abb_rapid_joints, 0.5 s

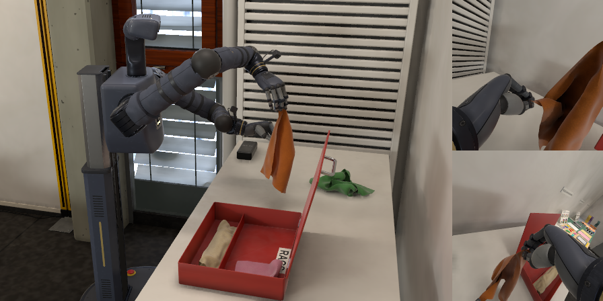R joints 128 12 -110 90 81 -106 129, 580 -95 1192, 31 -11 -95, 46 -85 25, 0, tips 15 44 123, 22 55 125, 4 53 124, -13 49 122, -27 52 110. L joints 54 29 -74 120 -15 -78 133, 573 5 1020, 65 -60 -46, -76 -58 -30, 0, tips 15 -42 125, 22 -52 126, 4 -52 126, -12 -47 122, -28 -49 110. Torso joints 681. Base. Camera 482 -1881 1747, -5 92 -38, 100 6 0
T_ROB_R: MoveAbsJ [128.5,11.7,-109.9,89.7,80.7,-105.8,129.1], vmax, fine, tool0;
T_ROB_R: g_MoveTo 0.0;
T_ROB_R: Set_thumb [14.6,43.9,122.5];
T_ROB_R: Set_index [22.0,54.8,125.5];
T_ROB_R: Set_middle [3.8,52.8,124.3];
T_ROB_R: Set_ring [-12.8,49.3,121.6];
T_ROB_R: Set_little [-27.5,51.5,109.6];
T_ROB_L: MoveAbsJ [53.7,29.4,-73.8,120.3,-15.0,-78.3,133.0], vmax, fine, tool0;
T_ROB_L: g_MoveTo 0.0;
T_ROB_L: Set_thumb [15.2,-42.3,125.1];
T_ROB_L: Set_index [22.5,-52.1,126.2];
T_ROB_L: Set_middle [4.4,-51.6,126.0];
T_ROB_L: Set_ring [-12.5,-46.7,122.0];
T_ROB_L: Set_little [-27.9,-49.4,109.6];
Set_torso [681.4];
Set_base [0.0,0.0,0.0];

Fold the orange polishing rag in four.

T_ROB_R: MoveAbsJ [128.8,4.4,-114.4,77.7,88.5,-110.2,132.8], vmax, fine, tool0;
T_ROB_R: Set_thumb [17.2,57.6,116.6];
T_ROB_R: Set_index [20.5,43.6,121.0];
T_ROB_R: Set_middle [4.0,50.2,123.1];
T_ROB_R: Set_ring [-12.8,49.7,121.6];
T_ROB_R: Set_little [-27.4,51.5,109.6];
T_ROB_L: MoveAbsJ [47.9,18.1,-74.8,113.1,-29.1,-90.4,141.4], vmax, fine, tool0;
T_ROB_L: Set_thumb [17.1,-65.0,115.5];
T_ROB_L: Set_index [19.9,-38.2,120.4];
T_ROB_L: Set_middle [4.8,-44.5,122.4];
